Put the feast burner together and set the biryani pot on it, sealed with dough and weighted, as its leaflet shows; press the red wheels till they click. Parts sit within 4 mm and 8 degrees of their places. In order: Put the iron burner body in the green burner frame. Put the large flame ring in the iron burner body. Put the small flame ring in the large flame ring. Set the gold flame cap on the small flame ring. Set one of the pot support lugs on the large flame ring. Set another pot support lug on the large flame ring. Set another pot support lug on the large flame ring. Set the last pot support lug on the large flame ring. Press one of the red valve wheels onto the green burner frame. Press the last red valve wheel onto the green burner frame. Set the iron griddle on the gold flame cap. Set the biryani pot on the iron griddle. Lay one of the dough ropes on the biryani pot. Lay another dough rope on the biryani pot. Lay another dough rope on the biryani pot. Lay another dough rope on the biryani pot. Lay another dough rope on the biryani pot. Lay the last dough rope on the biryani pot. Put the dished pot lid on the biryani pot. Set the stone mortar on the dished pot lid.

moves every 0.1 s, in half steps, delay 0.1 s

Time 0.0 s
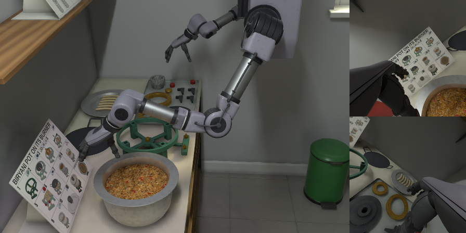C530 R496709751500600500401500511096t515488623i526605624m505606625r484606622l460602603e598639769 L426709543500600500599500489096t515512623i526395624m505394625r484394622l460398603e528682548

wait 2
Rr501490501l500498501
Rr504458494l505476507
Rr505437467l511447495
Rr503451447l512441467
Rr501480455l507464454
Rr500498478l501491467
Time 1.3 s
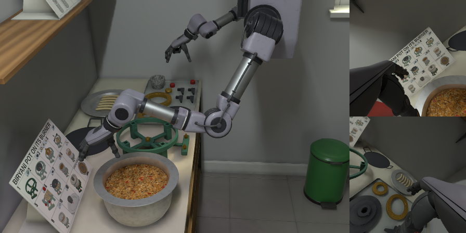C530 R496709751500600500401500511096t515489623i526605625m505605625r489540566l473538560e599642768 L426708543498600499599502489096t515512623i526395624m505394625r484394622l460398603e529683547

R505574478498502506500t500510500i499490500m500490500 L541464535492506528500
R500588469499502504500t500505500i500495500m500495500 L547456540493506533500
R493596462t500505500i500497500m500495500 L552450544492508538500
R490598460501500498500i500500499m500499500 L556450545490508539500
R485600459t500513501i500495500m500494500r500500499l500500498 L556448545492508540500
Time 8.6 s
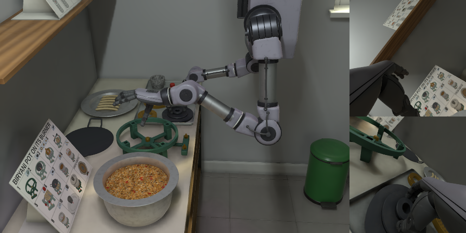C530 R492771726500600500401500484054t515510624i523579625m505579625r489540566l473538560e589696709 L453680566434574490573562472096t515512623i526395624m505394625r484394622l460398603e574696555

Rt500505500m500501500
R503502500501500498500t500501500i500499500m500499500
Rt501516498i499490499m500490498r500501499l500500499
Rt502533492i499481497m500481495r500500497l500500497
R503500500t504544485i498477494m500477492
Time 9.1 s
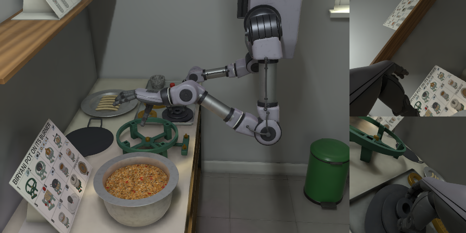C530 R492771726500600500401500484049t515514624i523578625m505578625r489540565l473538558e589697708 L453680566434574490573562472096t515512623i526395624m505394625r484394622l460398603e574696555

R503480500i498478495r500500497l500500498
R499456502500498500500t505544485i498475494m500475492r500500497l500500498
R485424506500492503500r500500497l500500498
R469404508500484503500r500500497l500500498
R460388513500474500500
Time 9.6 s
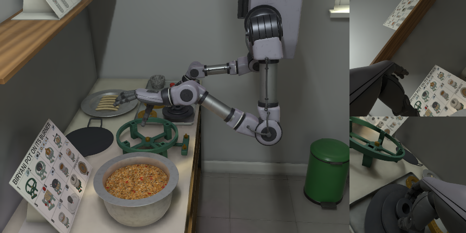C530 R492762726500600500402500480047t514515625i523577625m505577626r489540560l473538555e591696711 L453680565434574490573562472096t515512623i526395624m505394625r484394622l460398603e574696555

R457394513500468500500t506546484r500501497l500501498
R460416513499472502500
R468440510499478502500
R479458506500486500500r500501499l500501498
R486474504500494500500
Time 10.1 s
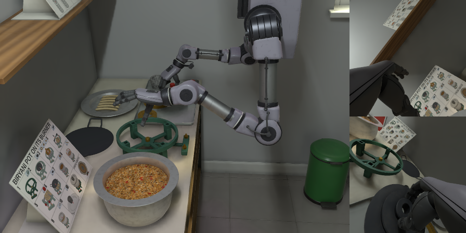C530 R483742729500600500409500458047t514515625i523577625m505577626r488541557l473539553e584692724 L453680565434574490573562472096t515512623i526395624m505394625r484394622l460398603e574696555

hold
Rr500502499l500501499
hold
hold
hold
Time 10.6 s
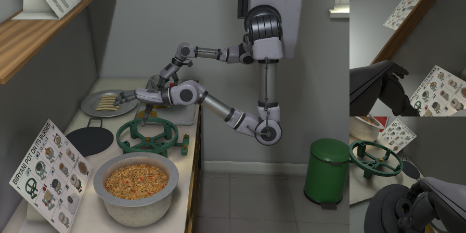C530 R483741729500600500410500456047t514515625i523577625m505577626r488543555l472540551e582691725 L453680565434574490573562472096t515512623i526395624m505394625r484394622l460398603e574696555

hold
R495488503
hold
hold
R497490503
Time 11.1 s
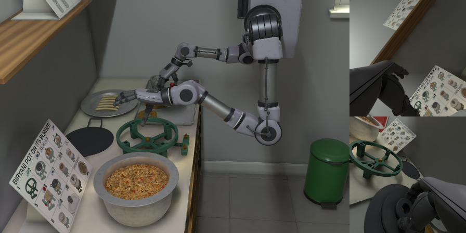C530 R482741729500600500410500456047t514515625i523577625m505577626r488544555l472540551e582691725 L453680565434574490573562472096t515512623i526395624m505394625r484394622l460398603e574696555

hold
hold
B499499506
B497496516
B494493528
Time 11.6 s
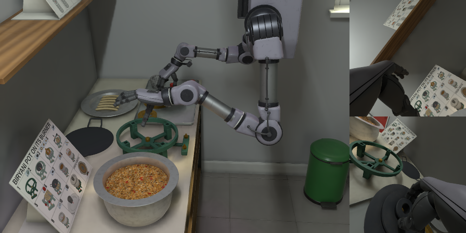C530 R481741728500600500411500455047t514515625i523577625m505577626r488544555l472540551e581691725 L454680564434574489574562473096t515512623i526395624m505394625r484394622l460398603e574696555

B492491538
B491489548
B489487557
B488484565
B487483570
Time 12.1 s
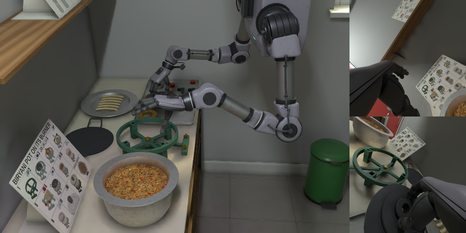C530 R470741712500600500421500438047t514515625i523577625m505577626r488544555l472540551e568691729 L476680546437574477578562488096t515512623i526395624m505394625r484394622l460398603e596696561

B486482574
B486482576
B486481578
B486481577
R497490503 B486482573
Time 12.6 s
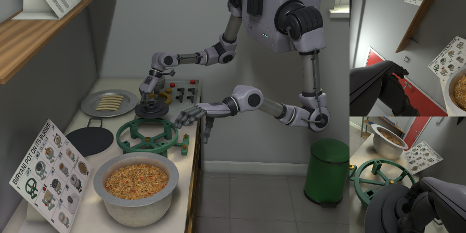C530 R460741685500600500442500418047t514515625i523577625m505577626r488544555l472540551e549691730 L514680528447574460578562511096t515512623i526395624m505394625r484394622l460398603e625696578

B487484568
R497490500 B488485565
B489487558
B491489548
B493491538
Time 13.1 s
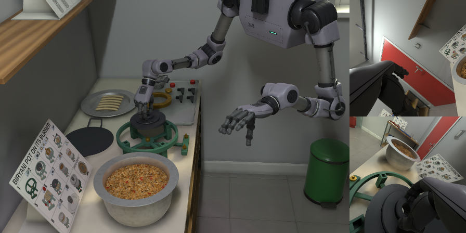C530 R458741665500600500461500408047t514515625i523577625m505577626r488544555l472540551e537691727 L544680522456574449574562527096t515512623i526395624m505394625r484394622l460398603e640696593

B495493526
B496496516
hold
hold
hold
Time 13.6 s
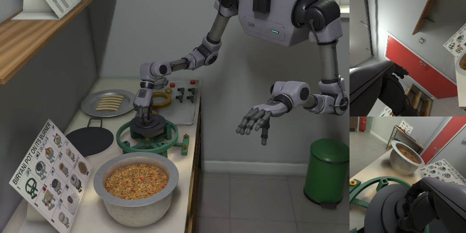C530 R458741658500600500468500405047t514515625i523577625m505577626r488544555l472540551e531691726 L554680522460574446571562533096t515512623i526395624m505394625r484394622l460398603e646696601

hold
hold
hold
hold
hold
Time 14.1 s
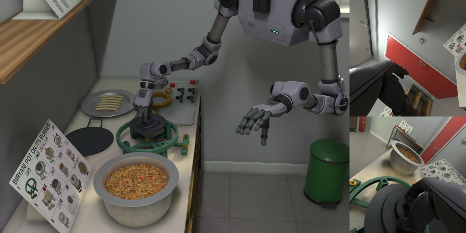C530 R458741658500600500468500405047t514515625i523577625m505577626r488544555l472540551e531691726 L554680522460574446571562533096t515512623i526395624m505394625r484394622l460398603e646696601

hold
Rt507546483i498477494
hold
R497504495
R495524488502504501500
R493540481500506503500
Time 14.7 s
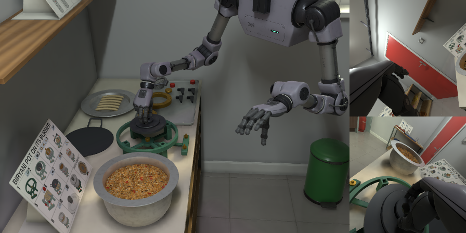C530 R458742658500600500468500405047t516515625i523577625m505577626r488544555l472540551e531692725 L554680522460574446571562533096t515512623i526395624m505394625r484394622l460398603e646696601

R493546478500504503500
R493542484500504503500
R496528492t503545483i498476494m500477491
R497510497
R497496500
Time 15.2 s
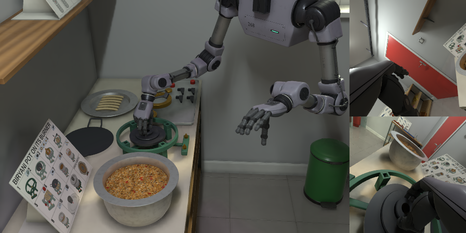C530 R457756654499600500464500407047t516515625i523577625m505577626r488544555l472540551e534695715 L554680522460574446571562533096t515512623i526395624m505394625r484394622l460398603e646696601

hold
hold
hold
R496490499
R496494499502500501500
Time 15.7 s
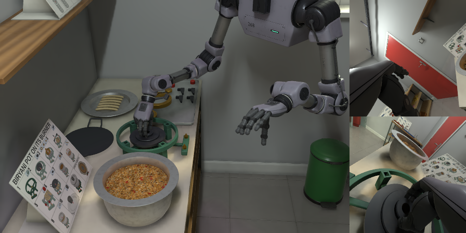C530 R457756654499600500464500407047t515515624i523577625m505577626r488544555l472540551e534695715 L554680522460574446571562533096t515512623i526395624m505394625r484394622l460398603e646696601

R496496499
R497498500500500503500
R497500500
R498502499t506545484
R498500499
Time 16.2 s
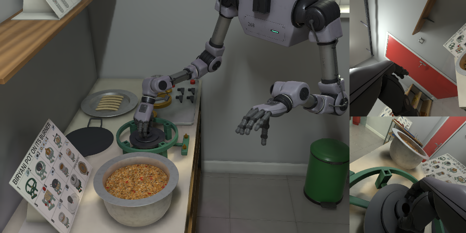C530 R457759654497600501464500407047t515515624i523577625m505577626r488544555l472540551e535695714 L554680522460574446571562533096t515512623i526395624m505394625r484394622l460398603e646696601

R496498499
R497500500
R497500500
hold
hold
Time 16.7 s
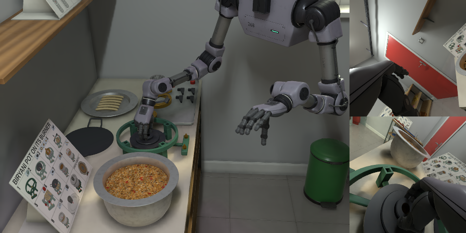C530 R457761654497600501464500407047t517515625i523577625m505577626r488544555l472540551e535695713 L554680522460574446571562533096t515512623i526395624m505394625r484394622l460398603e646696601

R498492499t503540487i498479495m500480493
R498500499t501517497i499491499m500491498
Rt500499500i500501500m500500501
R499496502m500501500
Ri500501500
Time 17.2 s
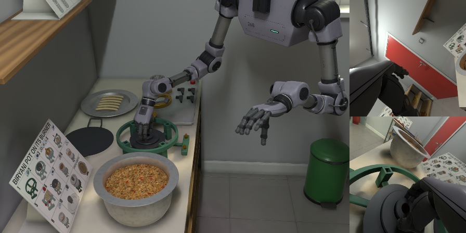C530 R457761653497600501464500407051t517512625i523578626m505577627r488544555l472540551e535695713 L554680522460574446571562533096t515512623i526395624m505394625r484394622l460398603e646696601

R502496501t500501500i500501500m500501499
R503474503t500499500i500502500m500503500
R502452510501498498500t499508499i500497499m500496498r501497510l501497509
R499448541500492497500t500524496i499488498m500487496r500497508l501498507
R496456576500484494500t502539489i498480496m500480494r500499504l500499503
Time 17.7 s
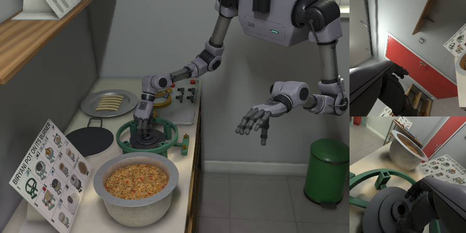C530 R457753655497600501465500406046t516516624i523578625m505576625r489541561l473538555e535695716 L554680522460574446571562533096t515512623i526395624m505394625r484394622l460398603e646696601

R496470607501478493500t499496501i500501501m500502502r500499504l500500503
R496486620501474493500t498484504i501507502m500508503
R495498627502474494500t498479505i501510502m500510503
R496504628505476494500
R498510626507478495500i500501500
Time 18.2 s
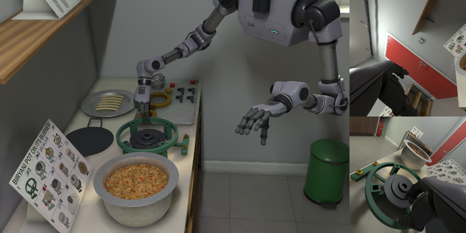C530 R456748688502600503488504401041t515519625i523575625m505574625r489540566l473538560e522675749 L554680522460574446571562533096t515512623i526395624m505394625r484394622l460398603e646696601

R497516624508480496500m500501500
R500526621511480496500
R505534615511482496500
R511538614511484499500
R514538617512484502500
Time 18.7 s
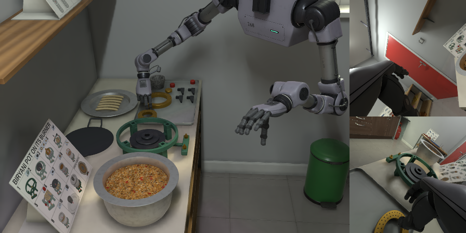C530 R457755718503599512504511401043t515518625i523575625m505575625r489540566l473538560e518665757 L554680522460574446571562533096t515512623i526395624m505394625r484394622l460398603e646696601

R516534614510486503500
R518528599509490505500
R517522582507492504500
R514516564505494504500
R509510536503496503500
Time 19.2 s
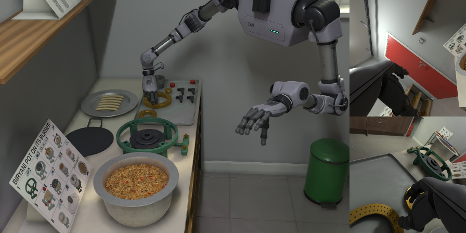C530 R461763745498598519514519403043t515518625i523575625m505575625r489540566l473538560e518661761 L554680522460574446571562533096t515512623i526395624m505394625r484394622l460398603e646696601

R504504517
R500502503502500501500
R500500500
hold
hold
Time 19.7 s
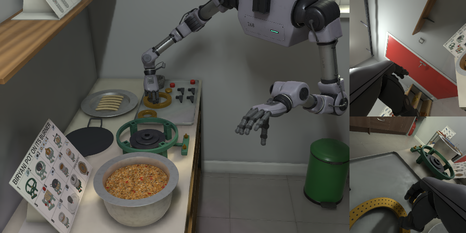C530 R462764749497598521515521403043t515518625i523575625m505575625r489540566l473538560e519660762 L554680522460574446571562533096t515512623i526395624m505394625r484394622l460398603e646696601

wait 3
R503500500
hold
R502500501
hold
hold
R514518502
R527538505
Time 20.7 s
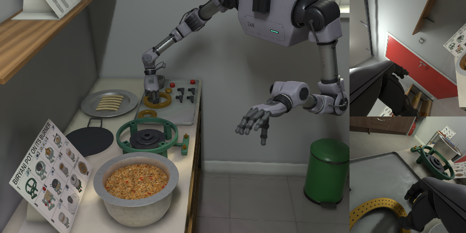C530 R462764749497598521515521403043t515518625i523575625m505575625r489540566l473538560e519660762 L554680522460574446571562533096t515512623i526395624m505394625r484394622l460398603e646696601

R526544504
R516540503t500503500i500498500m500498500
R504528501t500506500i500495500m500495500
R502518501t500506500i500495500
R500508500t500505500i500495500m500495500
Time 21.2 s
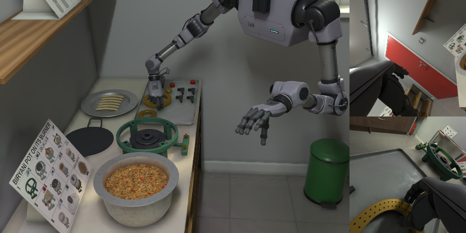C530 R467774750497598520515521403035t515522625i523572625m505572625r489540566l473538560e521668756 L554680522460574446571562533096t515512623i526395624m505394625r484394622l460398603e646696601

Rt500505500i500495500m500495500
Rt500505500i500495500m500495500
Rt500505500i500495500m500495500
Rt500505500i499495500m500495500
Rt500500499i500499500m500495500
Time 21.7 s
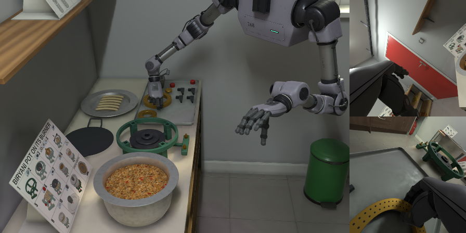C530 R467774750497598521515521403022t515528625i522565626m505565625r489540566l473538560e521669756 L554680522460574446571562533096t515512623i526395624m505394625r484394622l460398603e646696601

Rt500503499i500498499m500499499
Rt502519494i499491497m500493497r500501498l500500498
Rt504535486i499483494m500486493r500500497
Rt506543478i498477491m500480490r500500497l500500497
R500496500r500500497
R498474499m500480490r500500497l500500498
